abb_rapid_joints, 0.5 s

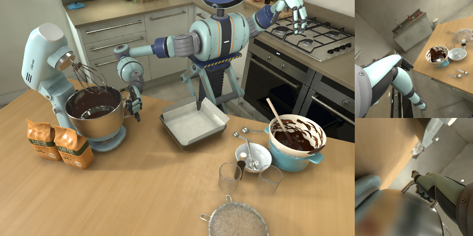R joints 108 135 -107 133 -4 -31 -9, 329 -666 134, 37 -93 0, 93 37 0, 0, tips 55 100 78, 23 51 64, 5 50 64, -12 48 62. L joints 139 13 -85 80 99 -102 72, 469 -6 396, 0 0 -100, -100 -9 0, 96, tips 15 12 123, 21 -106 124, 4 -106 125, -13 -107 122. Torso joints 325. Camera 1122 -806 780, -67 33 -66, 47 88 -3
T_ROB_R: MoveAbsJ [107.6,134.8,-107.0,133.4,-4.4,-31.2,-8.7], vmax, fine, tool0;
T_ROB_R: g_MoveTo 0.0;
T_ROB_R: Set_thumb [54.6,100.0,77.8];
T_ROB_R: Set_index [23.2,50.5,63.5];
T_ROB_R: Set_middle [5.2,49.9,64.0];
T_ROB_R: Set_ring [-11.9,47.5,62.5];
T_ROB_L: MoveAbsJ [139.2,13.0,-85.5,79.7,98.8,-101.8,71.6], vmax, fine, tool0;
T_ROB_L: g_MoveTo 96.0;
T_ROB_L: Set_thumb [15.0,12.0,123.1];
T_ROB_L: Set_index [21.1,-105.7,124.2];
T_ROB_L: Set_middle [4.0,-106.2,125.3];
T_ROB_L: Set_ring [-12.5,-106.9,121.5];
Set_torso [324.6];

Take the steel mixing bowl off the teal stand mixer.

T_ROB_R: MoveAbsJ [103.5,139.6,-103.9,131.0,-2.6,-15.3,-8.7], vmax, fine, tool0;
T_ROB_R: g_MoveTo 0.1;
T_ROB_R: Set_index [23.0,51.6,60.2];
T_ROB_R: Set_middle [5.2,49.8,57.8];
T_ROB_R: Set_ring [-12.2,48.6,58.3];
